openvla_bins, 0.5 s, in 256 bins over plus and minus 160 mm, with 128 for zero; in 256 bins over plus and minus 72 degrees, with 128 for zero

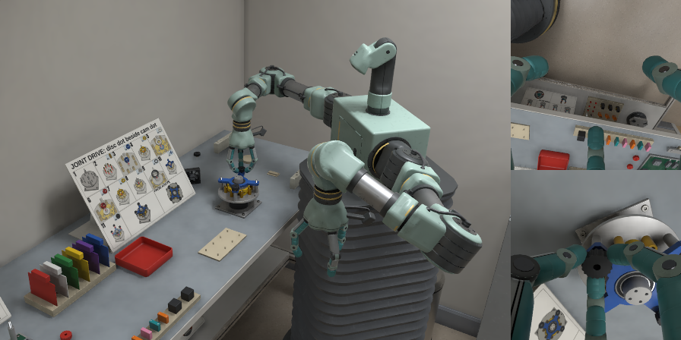R -49 -8 1904, -2 88 47, 9 47 -88, 23, tips 0 -18 147, 17 10 146, -17 10 147. L 150 191 1216, -1 88 47, 25 46 -86, 92, tips 0 54 147, 47 -27 147, -46 -27 146. Base. Camera 1004, 1 -88 -47

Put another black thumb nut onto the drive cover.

128 128 128 127 174 153 14 128 128 128 128 128 128 128 129 129 128 128 128 128 128 128 165 128 128 128 128 128 128 128 128 128 128 128 128
